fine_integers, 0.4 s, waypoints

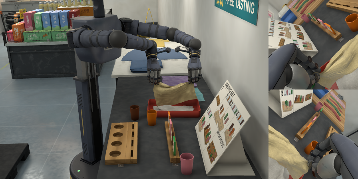R 491 -33 186, 5 -8 -100, 68 -73 9, 0, tips 15 43 122, 21 54 126, 4 56 123, -13 51 122, -28 52 110. L 653 77 186, 4 -7 -100, -42 90 -8, 0, tips 15 -37 123, 23 -49 125, 4 -49 124, -12 -47 122, -28 -49 109. Base. Camera 1443 -1481 785, -57 74 -35, 80 60 -4
49106,-3251,18648,28393,11147,301,0,1519,4291,12177,2066,5438,12558,379,5584,12324,-1273,5112,12202,-2774,5237,10962,65256,7696,18628,-6750,30416,-1220,0,1470,-3748,12303,2330,-4902,12531,377,-4885,12382,-1223,-4701,12183,-2791,-4932,10933,0,0,0

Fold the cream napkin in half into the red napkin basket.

48918,-3015,18749,28370,11136,332,0,1686,5145,11820,2003,4446,12173,379,5625,12316,-1274,5177,12203,-2761,5281,10963,65070,8016,18736,-6727,30336,-1248,0,1653,-4916,11895,1975,-3800,12060,397,-4723,12296,-1223,-4696,12184,-2793,-4968,10937,1313,-29,-442
